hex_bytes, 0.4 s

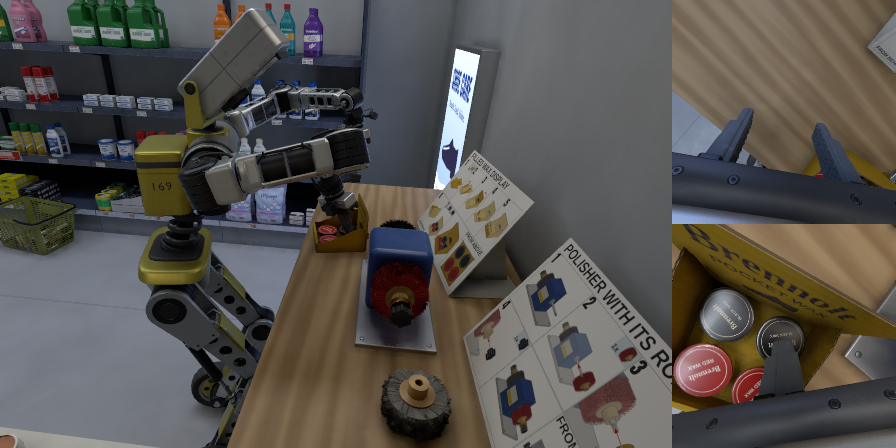R 60 543 1064, 38 92 5, 68 -25 -69, 0. L 95 408 1314, 19 98 11, 42 2 -91, 65. Base. Camera 600, 2 44 90, 100 -4 0

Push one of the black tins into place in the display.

81C78F66E9206E77ADFFF80080080080080080067D800800800
